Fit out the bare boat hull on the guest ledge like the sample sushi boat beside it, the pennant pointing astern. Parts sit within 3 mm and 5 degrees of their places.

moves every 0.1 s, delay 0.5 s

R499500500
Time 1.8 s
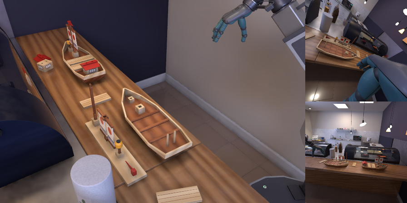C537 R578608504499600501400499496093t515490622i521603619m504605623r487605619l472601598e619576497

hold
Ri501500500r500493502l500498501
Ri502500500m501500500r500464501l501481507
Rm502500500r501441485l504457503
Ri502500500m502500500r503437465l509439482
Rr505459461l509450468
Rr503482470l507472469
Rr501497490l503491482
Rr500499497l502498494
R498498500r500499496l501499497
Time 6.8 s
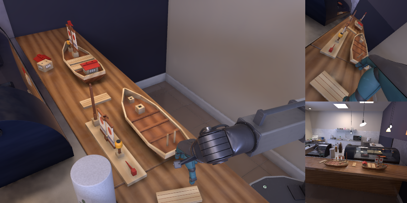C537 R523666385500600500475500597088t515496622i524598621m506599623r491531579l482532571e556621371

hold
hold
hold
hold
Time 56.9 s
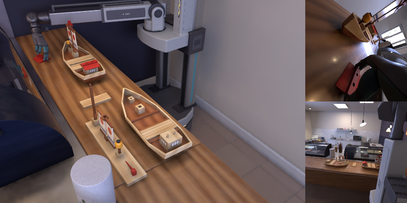C537 R328690628476594475573500431080t515501623i524596621m506595623r492530574l484531564e341643663

R499462499500501500500r500499496l500501499
R499453498500502501500
R498449496501504501500
R497448494502506502500r500500497l500501499
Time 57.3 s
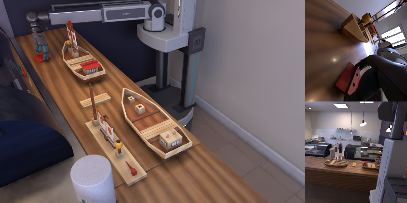C537 R328688628476594475573500431080t515501623i524596621m506595623r492528570l484530560e341642663

R496449492502508502500
R496450490501510503500
R495450487501513504500
R496452485501515504500
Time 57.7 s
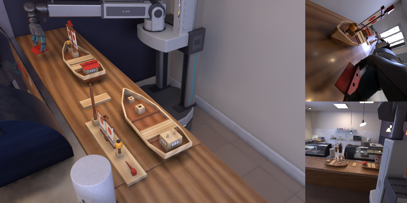C537 R328671627475594476571501430080t515501623i524596621m506595623r492528567l483530558e342629663

R497457484501517504500
R500462483500518504500
R503466482499518503500
R507471482498518502500
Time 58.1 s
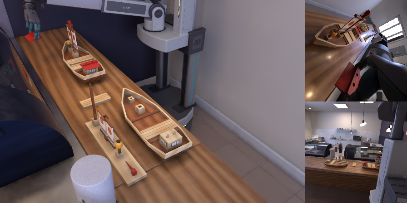C537 R326649624469593482561505421080t515501623i524596621m506595623r492528565l483531557e344609660

R511476482498517501500
R515479483498517499500
R519483482497518497500
R521489484496517496500
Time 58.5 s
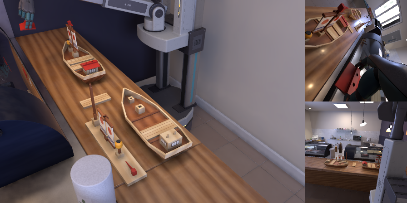C537 R325631617461592492539509408080t515501623i524596621m506595623r492528565l483531557e352592653

R522497486496515496500
R518502488497512497500
R512507492498509498500
R507508496499505499500
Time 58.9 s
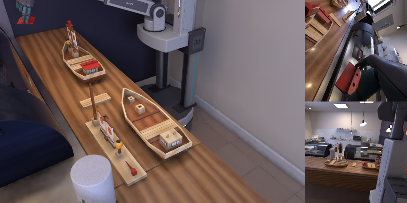C537 R330621610460592500514506401080t515501623i524596621m506595623r492528565l483531557e362584646

hold
hold
R499500500
hold
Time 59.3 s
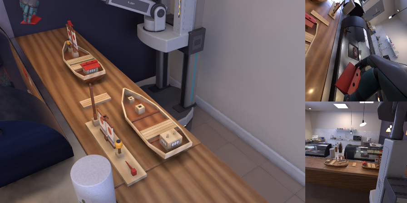C537 R339620604465594503493501400080t515501623i524596621m506595623r492528565l483531557e374583641

hold
Rt502518499i497490501m501492500r500501498
B500502500
B500507500
B499513500
Rt500517500i499490502 B499518500
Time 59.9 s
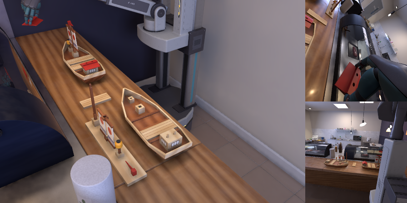C537 R340622603466594504490500400080t515501623i524596621m506595623r492528565l483531557e377585640

B499523500
Rt499515500i500491502m501493500 B499528500
Rt499516500i500490502 B499533500
Rt499517500m501492500 B499538500
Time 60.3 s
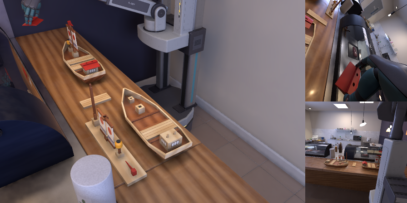C537 R341622602466594503490500400079t516501622i523596621m506595623r492528564l483531556e377585639

B499542500
Rt501518500 B498546500
B498551501
B498554501
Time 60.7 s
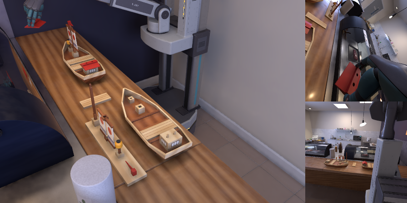C537 R348622594466594503490500400080t515501622i523596621m506595623r492528564l483531556e383585632

B498558500
B498560500
B498564500
B498566500
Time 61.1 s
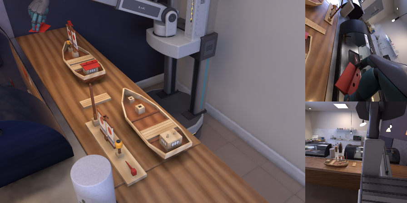C537 R359622579466594503490500400079t514501622i524595622m507595623r492528564l483531556e394585618

B498568500
B498570500
B497571500
B497572501
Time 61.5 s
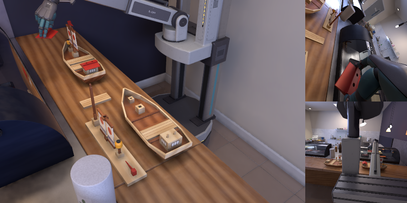C537 R374622559466594503490500400079t515501622i524595622m507595623r492528564l483531556e409585598

B497573501
B498572500
B498571500
B498571500
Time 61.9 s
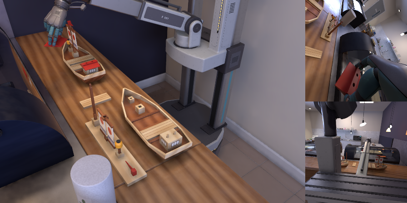C537 R392622535466594503490500400079t515501622i524595622m507595623r492528564l483531556e426585575

B497570500
B497569500
R499500501 B497568500
Rt502518500m500492501 B498565500
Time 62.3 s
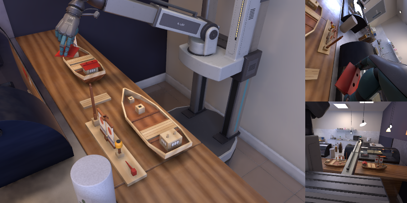C537 R411622511466594503490500400079t515501622i524595622m507595623r492528564l483531556e445585550

B498562501
B498560501
B498556500
B498553500
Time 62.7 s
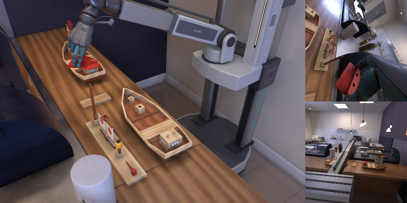C537 R430622487466594503491500400079t515501622i524595622m507595623r492528564l483531556e464585527

B498549500
B499545500
B499541500
B499537500
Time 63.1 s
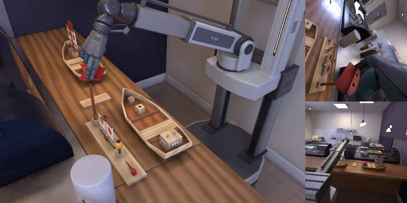C537 R446622466466594503491500400079t516500622i524595622m507594624r492528564l483531556e480585505

B499532500
B499526500
B499521500
B499516500
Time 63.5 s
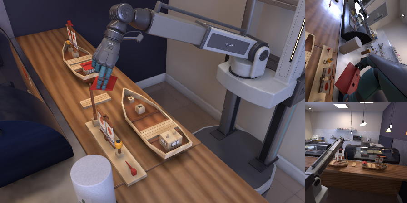C537 R458622450466594503491500400079t516500622i524595622m507594624r492528564l483531556e493585488

B500511500
B500506500
hold
hold
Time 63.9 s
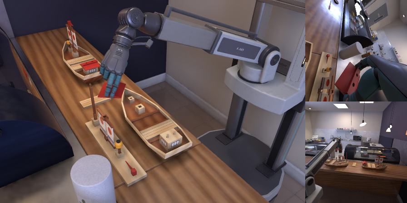C537 R466622439466594503491500400079t516500622i524595622m507594624r492528564l483531556e501585477

Rt500519500i499492502
hold
hold
R506503499500504500500
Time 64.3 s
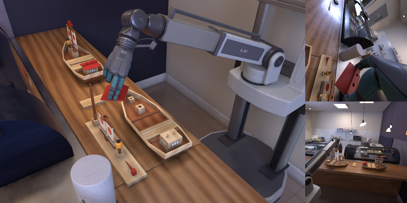C537 R468622436466594503491500400079t516500622i524595622m507594624r492528564l483531556e505585473

R514506498500508500500
R524510497500513500500
R530513496500516500500
R534516496500519500500
R536518495500520500500
